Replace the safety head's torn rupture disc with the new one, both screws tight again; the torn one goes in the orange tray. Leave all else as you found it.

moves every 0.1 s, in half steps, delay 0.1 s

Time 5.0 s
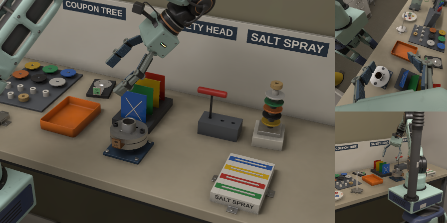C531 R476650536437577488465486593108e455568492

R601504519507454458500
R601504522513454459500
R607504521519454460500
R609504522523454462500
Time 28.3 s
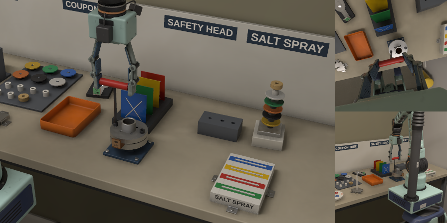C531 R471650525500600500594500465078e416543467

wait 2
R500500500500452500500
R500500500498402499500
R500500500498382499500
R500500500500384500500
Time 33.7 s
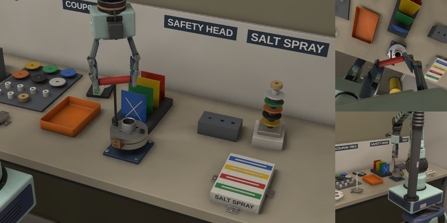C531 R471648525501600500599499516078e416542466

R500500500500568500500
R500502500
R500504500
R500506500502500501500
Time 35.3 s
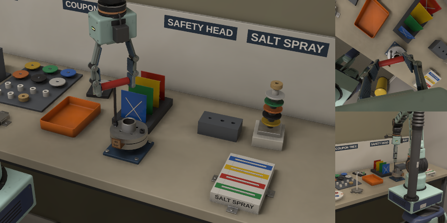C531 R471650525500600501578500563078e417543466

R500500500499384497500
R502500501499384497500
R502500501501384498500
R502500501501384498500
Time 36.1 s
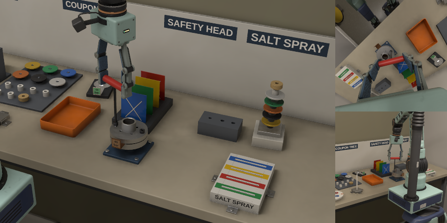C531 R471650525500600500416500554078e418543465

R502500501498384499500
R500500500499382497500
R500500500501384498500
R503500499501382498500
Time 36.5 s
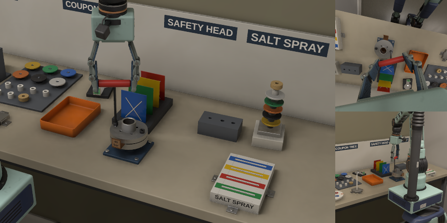C531 R471650525500600500402499480078e418543465

R502500501499380497500
R502500501499382497500
R502500501499382497500
R502500501501384498500
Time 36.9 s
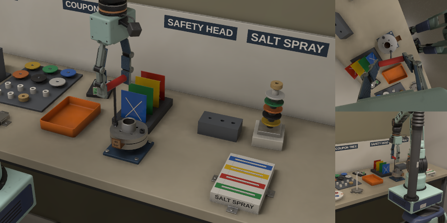C531 R471650525499600499454499411078e419543465

R500500500501394498500
R500496500501434498500
R500494500501482498500
R502488501
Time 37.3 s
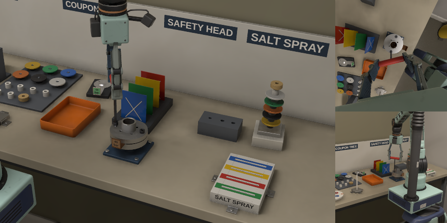C531 R471650525500600499524499403078e419543465

R500488500500510500500
R500494500500550500500
R499498502500594500500
R500500500502614501500
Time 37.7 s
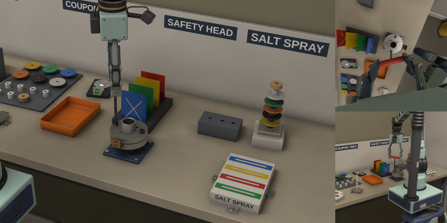C531 R471647525500600500508500400078e418543464

R499500497501616503500
R498500499501614503500
R500500500500614500500
R500500500500616500500
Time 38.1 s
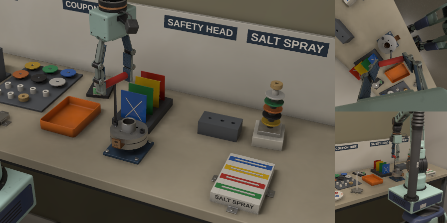C531 R471647525500600500429500429078e418543464

R500500500500618500500
R500500500502616501500
R500500500502616501500
R500500500501614503500
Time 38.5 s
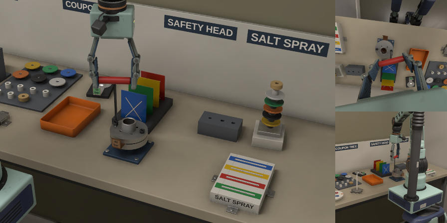C531 R471648525500600500401500510078e417542464

R500500500501616503500
R500500500500618500500
R500498500500616500500
R500498500500614500500
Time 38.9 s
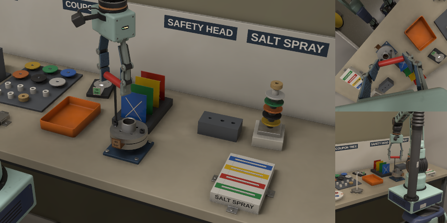C531 R471648525500600500455500589078e417542465

R500500500502614501500
R500500500502616501500
R500500500502618501500
R499500502500618500500
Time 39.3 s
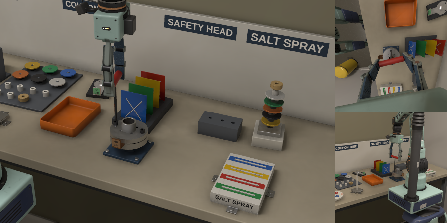C531 R471647525500600501539499592078e416542465

R499500502500618500500
R500500500502618501500
R500500500502616501500
R500500500502616501500
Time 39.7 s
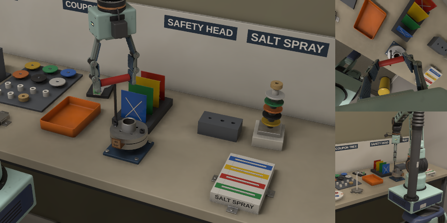C531 R471648525501600500592499538078e416542465

R500500500500610500500
R500500500500570500500
R500502500
R500504500
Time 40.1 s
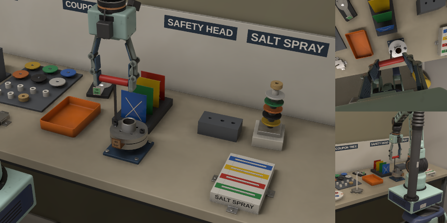C531 R471648525501600500594499467078e416542466

R500506500500500500500
R500508500
R500510500
R502506501500500500500
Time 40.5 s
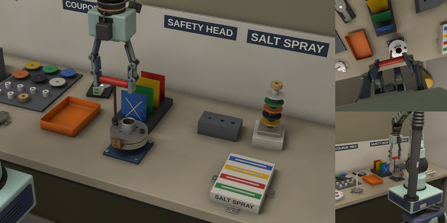C531 R471649525501600500594499465078e416543466

hold
hold
R500500500500452500500
R500500500500404500500
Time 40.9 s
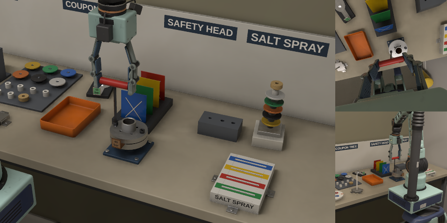C531 R471650525500600500594500465078e416543467

R500500500501386498500
R500500500501384498500
R500500500499386497500
R502500501499384497500
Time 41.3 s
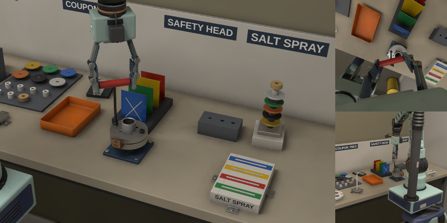C531 R471650525500600500591500542078e417543466

R503500499499382497500
R503500499499384497500
R502500501501386498500
R502500501500386500500
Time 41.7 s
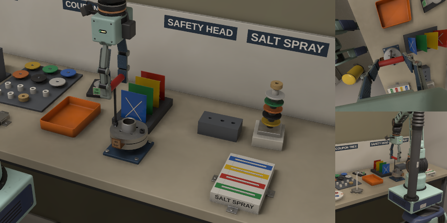C531 R471650525500600500525500597078e417543466

R502500501500386500500
R500500500499384497500
R500500500501384498500
R500500500501386498500
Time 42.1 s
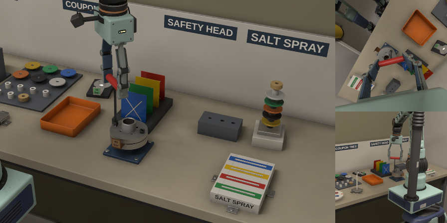C531 R471649525500600500433500574078e418543465

R500500500499386497500
R500500500499384497500
R502500501498384499500
R502500501498382499500
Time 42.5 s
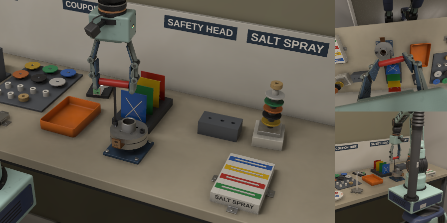C531 R471649525500600500400500508078e418543465

R502500501499384497500
R500500500501384498500
R502500501501384498500
R502500501501390498500
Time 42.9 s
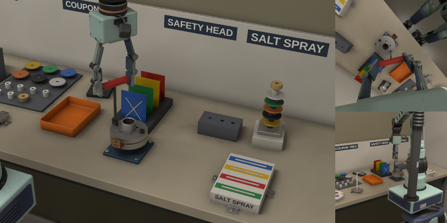C531 R471649525499600500430499429078e419543465

R502500501501432498500
R500500500501478498500
hold
R502500501501500498500
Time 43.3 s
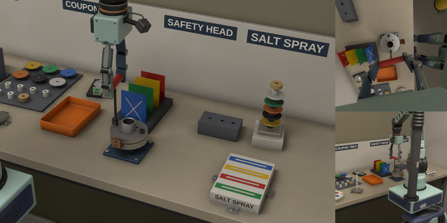C531 R471649525499600499475499403078e419543465

R502500501
R502498501
R500494500
R500484500501502498500
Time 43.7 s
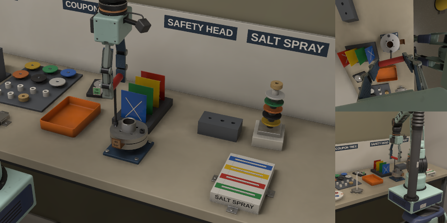C531 R471649525499600499475499403078e419543465

R502478501501506498500
R503476499500524500500
R504476498499546502500
R507476497499570502500
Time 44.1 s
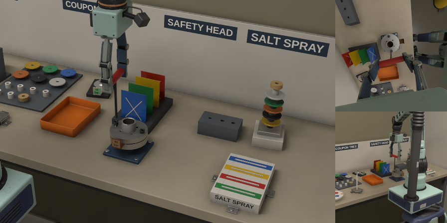C531 R471645525500600500467500406078e418542463

R507478497500592500500
R508480495500606500500
R509480496502608501500
R511480497502612501500
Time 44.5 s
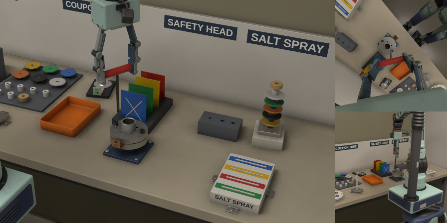C531 R473640524500600500411500454078e417542462

R509482496499610502500
R509482496499610502500
R510482495500610500500
R510484495500610500500
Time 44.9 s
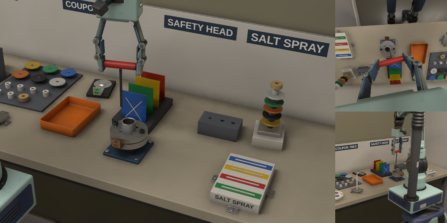C531 R475636523499600500407500536078e417542462

R513486494500610500500
R516492493502610501500
R519494493502612501500
R520498494500610500500
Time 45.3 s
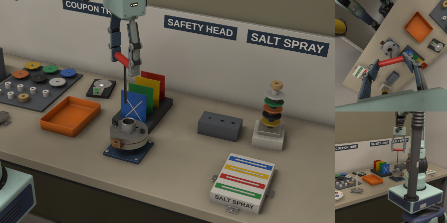C531 R478633522500600500465499594078e417542463

R520502494500612500500
R519504493500610500500
R517506492500612500500
R516512493500610500500
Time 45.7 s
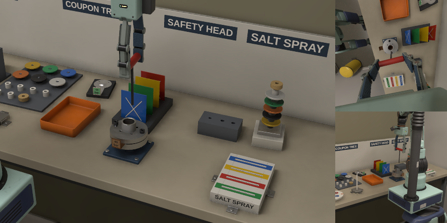C531 R483633520500600500547500588078e419543464

R515514495501610498500
R513516494503610499500
R513516494502612501500
R513514494500600500500
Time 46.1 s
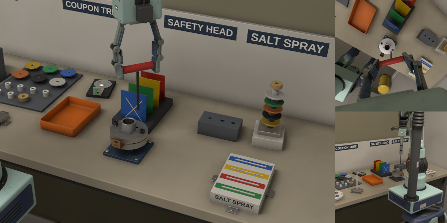C531 R486637519501600500597499524078e420543466

R512512496500584500500
R507508497500562500500
R505504499500536500500
R503502499500518500500
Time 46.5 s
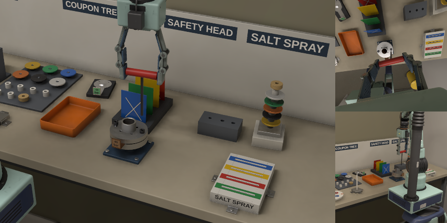C531 R488639518500600500596500472078e420543467

R500500500
hold
hold
hold
R500504500
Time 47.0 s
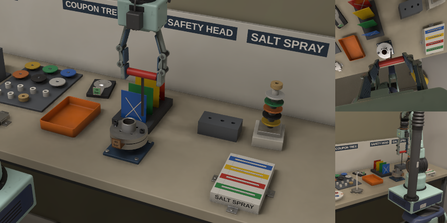C531 R488639518500600500593500464078e421544468

R500510500
R500520500
R500528500500502500500
R498530499
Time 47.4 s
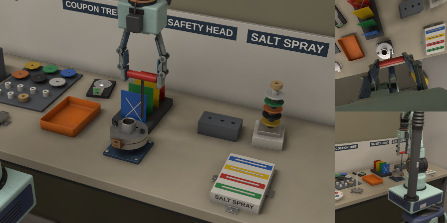C531 R488642518500600500593500464078e421544469

R498526499
R500520500501500498500
R500514500
R500508500
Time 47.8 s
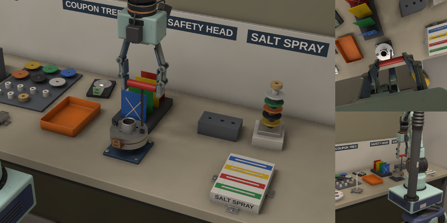C531 R488647518501600500593499463078e422544470

R500504500
hold
hold
R500500500
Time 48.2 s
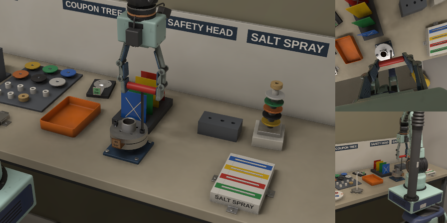C531 R488649518501600500593499463078e422544470

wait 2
R499502502
R499506502
R500508500
R500506500
R500506500
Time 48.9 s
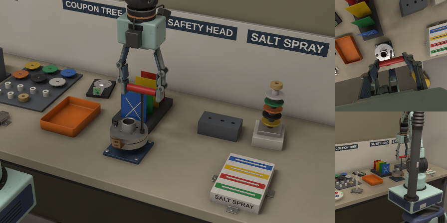C531 R488650518501600500593499464078e422544471

R500506500e506500494
R500504500
R500502500502500501500
hold
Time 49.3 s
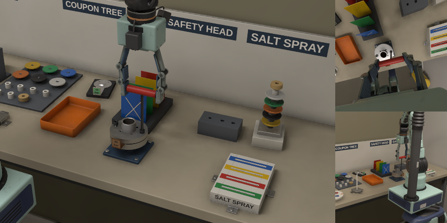C531 R488651518501600500593500463078e423545470

hold
R500502500500482500500
R500502500500462500500
R502502501500444500500
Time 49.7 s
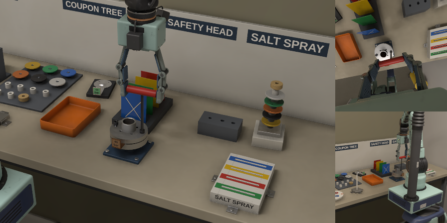C531 R488651518501600500596500472078e423545470

R502502501500426500500
R500502500500406500500
R500502500501390498500
R500502500501382498500
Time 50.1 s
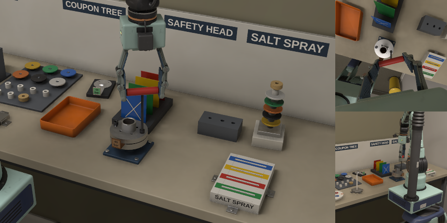C531 R488651518500600500594500533078e424545469

R502502501498384499500
R502502501498382499500
R500502500500384500500
R500502500501384498500
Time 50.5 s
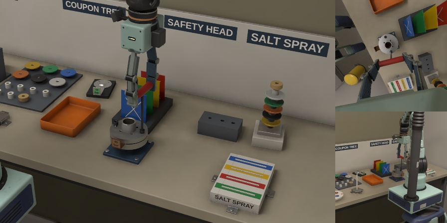C531 R488651518499600500534500594078e425545468

R500502500501382498500
R502502501500384500500
R502502501498384499500
R502502501499382497500
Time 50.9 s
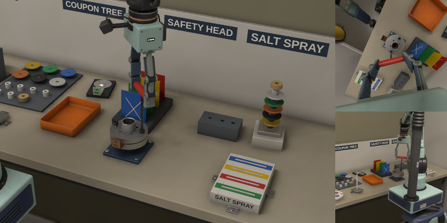C531 R488650518499600500439500579078e427545467

R500502500501384498500
R502502501500382500500
R502502501498384499500
R500502500501384498500
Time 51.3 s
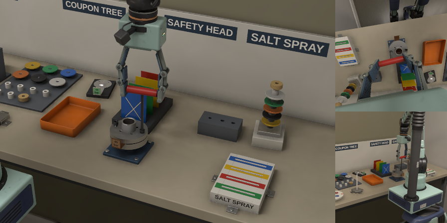C531 R488650518499600499401499515078e427545467

R500502500501380498500
R500502500501382498500
R502502501498382499500
R502502501499382497500
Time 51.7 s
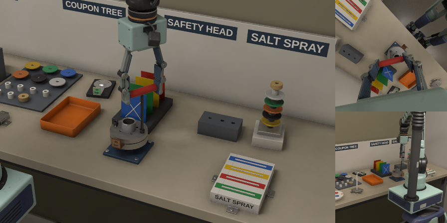C531 R488650518500600499435499424078e428545465

R502502501501382498500
R502502501501382498500
R502500501501390498500
R502498501501434498500
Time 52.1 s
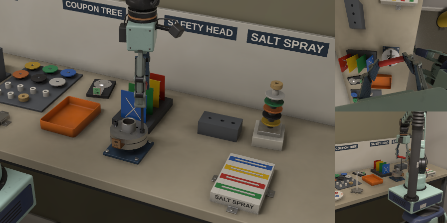C531 R488650518500600499505499400078e429545464

R500494500501482498500
R500490500
R500488500500510500500
R502492501500550500500
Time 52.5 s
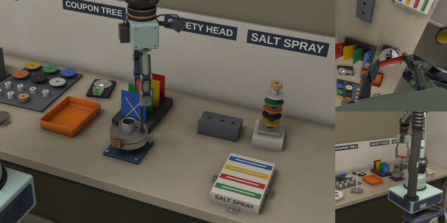C531 R488649518501600500520500402078e428544463

R502498501500592500500
R499500502500612500500
R498500499502616501500
R500500500502616501500
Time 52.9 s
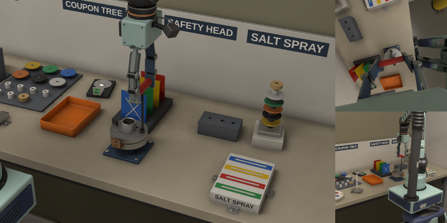C531 R488648518501600499455500411078e428544464

R500498500500616500500
R500500500499616502500
R500500500502616501500
R500500500502616501500
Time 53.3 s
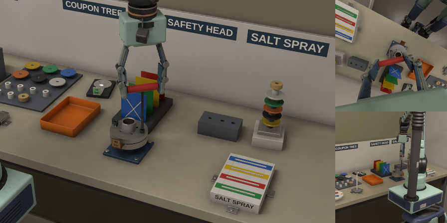C531 R488648518500600500401500488078e427544466

R500500500500618500500
R500500500500616500500
R500500500502616501500e501500498
R500500500502614501500
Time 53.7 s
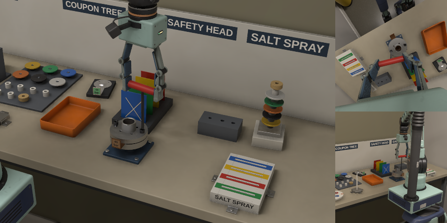C531 R488648518500600500421500562078e426544467

R501500498502616501500
R500500500502616501500
R500498500500614500500
R500498500500616500500
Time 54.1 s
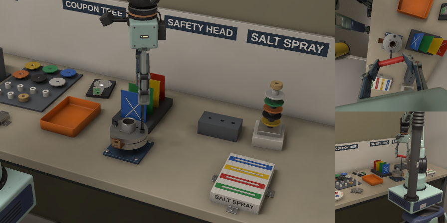C531 R488648518500600501498499600078e425544467

R500500500502618501500
R500500500502618501500
R500500500502616501500
R499500502500616500500
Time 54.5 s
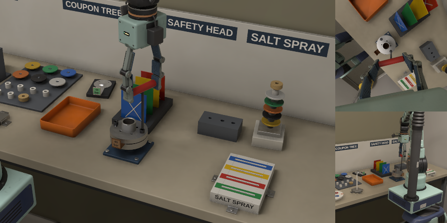C531 R488648518500600501583499556078e424544468

R500500500500616500500
R500500500502618501500
R500500500502608501500
R500500500500566500500
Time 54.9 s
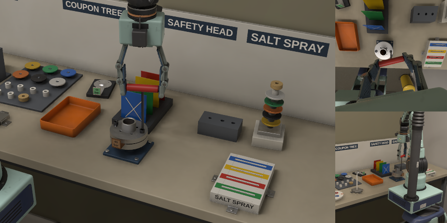C531 R488648518501600501596500473078e423544469

R500502500500522500500
R500504500
R500506500
R500508500500500500500
